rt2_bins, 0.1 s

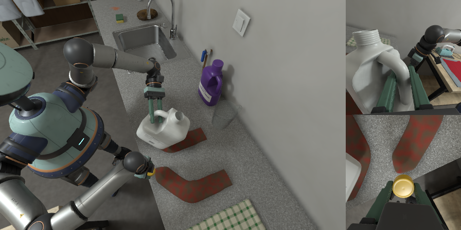R 481 10 100, 7 14 -99, 21 -97 -12, 46. L 450 173 275, 43 -81 -39, -72 -57 40, 24. Camera 629 -122 881, -18 49 -85, 93 38 2

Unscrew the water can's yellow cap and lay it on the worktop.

0 124 140 116 126 126 115 137 139 133 131 122 135 141 255
